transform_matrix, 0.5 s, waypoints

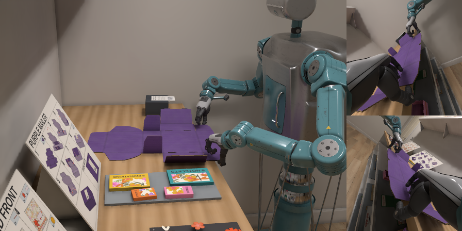R 368 -239 4, 17 26 -95, 52 80 31, 33, tips 15 14 109, 15 80 110, 6 44 74. L 397 106 3, 12 -28 -95, -38 87 -31, 32, tips 15 -14 108, 15 -80 110, 6 -44 74. Base. Camera 763 1418 627, -15 -93 -32, -99 15 2
right matrix: -0.841 0.516 0.166 0.368 0.542 0.799 0.260 -0.239 0.001 0.309 -0.951 0.004; gripper: 0.033; thumb: 0.015 0.014 0.109; index: 0.015 0.080 0.110; middle: 0.006 0.044 0.074
left matrix: -0.917 -0.380 0.119 0.397 -0.398 0.872 -0.285 0.106 0.005 -0.309 -0.951 0.003; gripper: 0.032; thumb: 0.015 -0.014 0.108; index: 0.015 -0.080 0.110; middle: 0.006 -0.044 0.074
base: 0.000 0.000 0.000

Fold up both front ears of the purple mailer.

right matrix: -0.842 0.521 0.142 0.370 0.540 0.813 0.219 -0.216 -0.001 0.261 -0.965 -0.003; index: 0.015 0.080 0.109; middle: 0.005 0.044 0.074
left matrix: -0.919 -0.382 0.098 0.395 -0.395 0.889 -0.232 0.083 0.002 -0.252 -0.968 -0.003; middle: 0.006 -0.044 0.075
